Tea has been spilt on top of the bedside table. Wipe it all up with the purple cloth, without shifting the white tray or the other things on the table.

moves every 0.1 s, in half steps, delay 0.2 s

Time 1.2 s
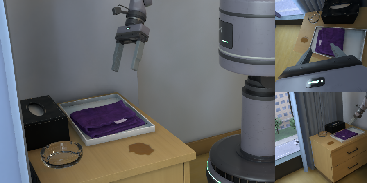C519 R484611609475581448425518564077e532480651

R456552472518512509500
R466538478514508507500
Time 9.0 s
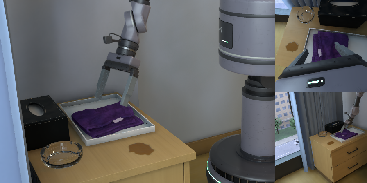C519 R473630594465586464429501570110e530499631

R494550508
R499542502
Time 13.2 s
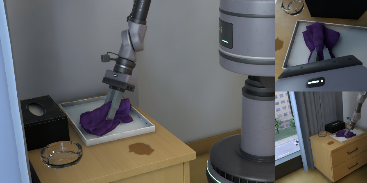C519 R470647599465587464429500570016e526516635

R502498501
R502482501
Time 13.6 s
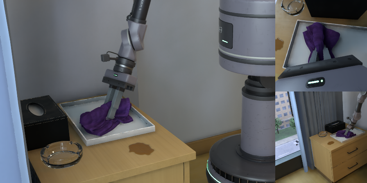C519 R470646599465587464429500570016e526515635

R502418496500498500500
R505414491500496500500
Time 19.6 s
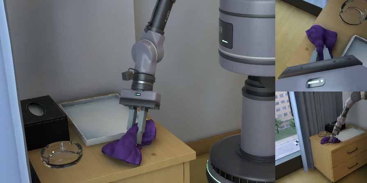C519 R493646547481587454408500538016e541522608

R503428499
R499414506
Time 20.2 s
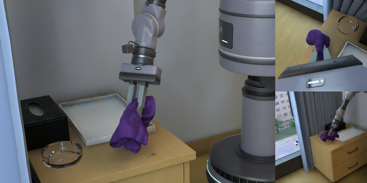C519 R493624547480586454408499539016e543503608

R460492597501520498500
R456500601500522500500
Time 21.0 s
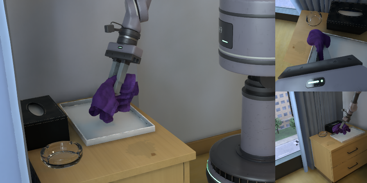C519 R476619587467586462424500565016e534491628

R479524539502510501500
R489526517502506501500
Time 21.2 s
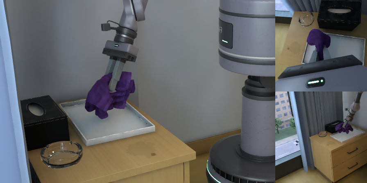C519 R472620596465586464429501570016e532491633

R497524505
R500514500500502500500
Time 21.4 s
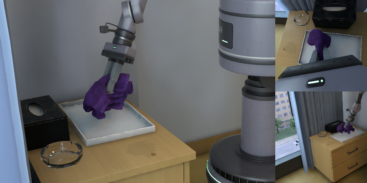C519 R470623599464587465431500572016e530493635

hold
hold
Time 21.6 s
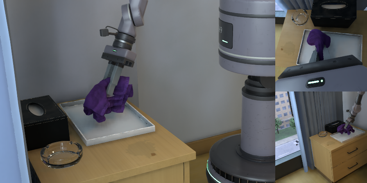C519 R471626599464587466431500573016e530495635

R498500499500502500500
hold
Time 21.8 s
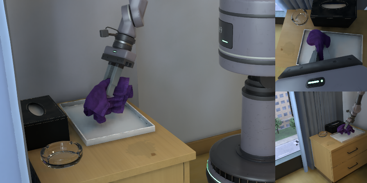C519 R470626599464587466431500573016e530496635

hold
R500498500
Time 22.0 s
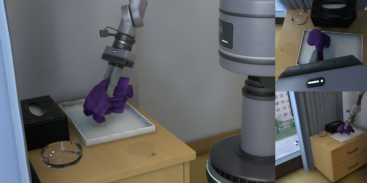C519 R470626599464587466432500573016e530496635

hold
R502496496500502500500
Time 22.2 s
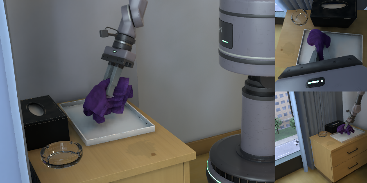C519 R470626599464587466432500573016e530496635

R506490489
R513480475500500500500
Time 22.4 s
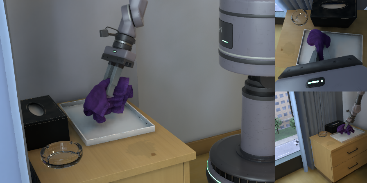C519 R470626599464587466432500573016e530496635

R524472458500496500500
R537472438500492500500
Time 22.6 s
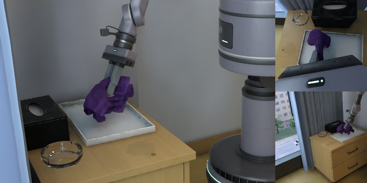C519 R471624597463587466432500573016e530495634

R547482419500486500500
R555492409500480500500
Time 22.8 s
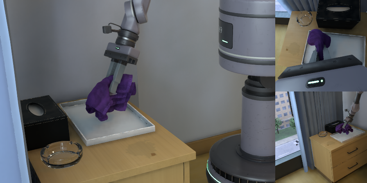C519 R474621592464587465430500572016e532492631

R557498405498476499500
R558500406498474499500
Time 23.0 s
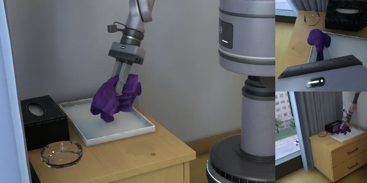C519 R480620583466587464426499567016e535490626

R559500405498474499500
R559500405498474499500
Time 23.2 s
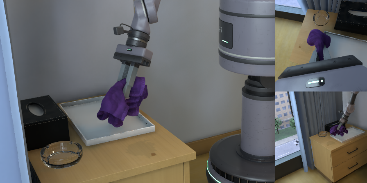C519 R486619572470587460420500560016e538490621

R558500406500474500500
R557502408500474500500
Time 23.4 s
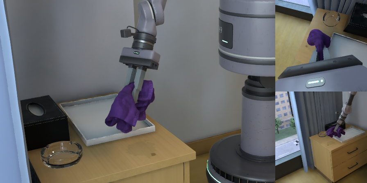C519 R492619562474587458415500553016e541491615

R557508410498476499500
R548522421498478499500
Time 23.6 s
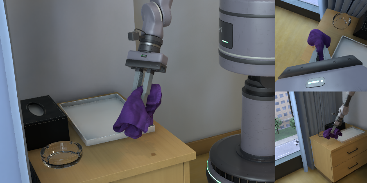C519 R499619551477587456410499544016e545492610

R535542442498482499500
R521562464498488499500
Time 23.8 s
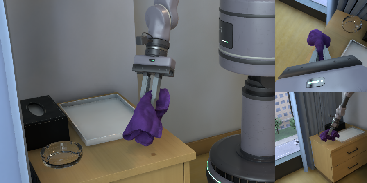C519 R505621542481587454407500537016e548494605

R507574483
R501574494
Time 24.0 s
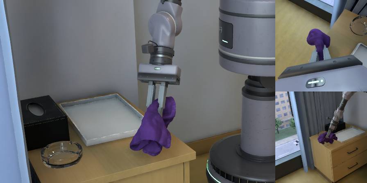C519 R508626536484587453405500531016e550499602

R498564499
R497552501
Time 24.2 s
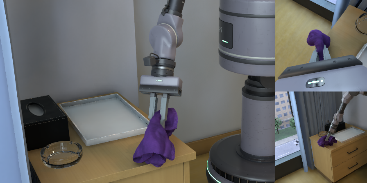C519 R509635535485587453405500530016e550507600

R498542504
R500530509
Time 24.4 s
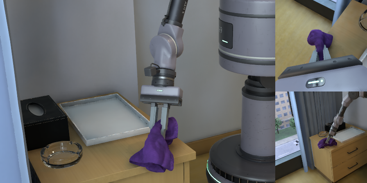C519 R509641535485587453405500530016e549514599

R500516521
R497508528
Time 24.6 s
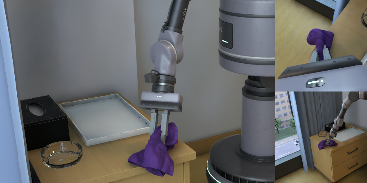C519 R509645535485587452405500530016e549518599

R490506528
R482504522
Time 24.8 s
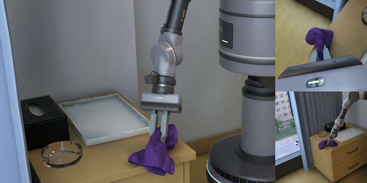C519 R509646537485586452405500531016e548519600

R475504509
R478504495
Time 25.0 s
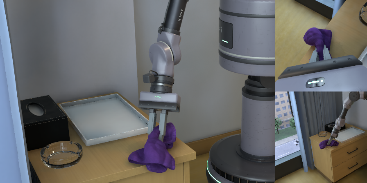C519 R507646540485586452405501531016e547519601

R488502480
R502502474
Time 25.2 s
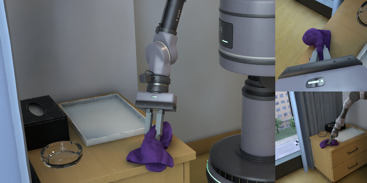C519 R505646540485586452405501530016e546519602

R517502477
R524502488
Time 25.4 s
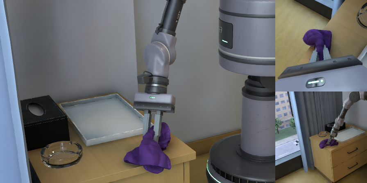C519 R504646538485587452405500530016e546521602

R522502505
R510502519
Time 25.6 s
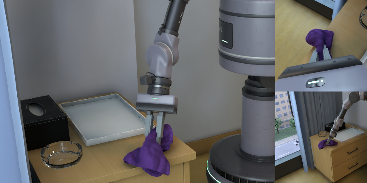C519 R506646536485587452405500531016e548521601

R492504523
R477502522
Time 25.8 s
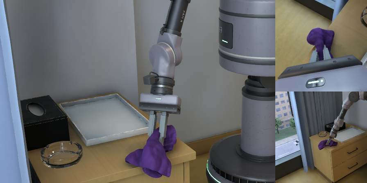C519 R508646537484586452405500531016e548520600

R469500520
R472490515
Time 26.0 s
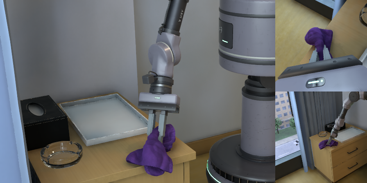C519 R507646539485586452405500530016e547520601

R482470509
R493446505
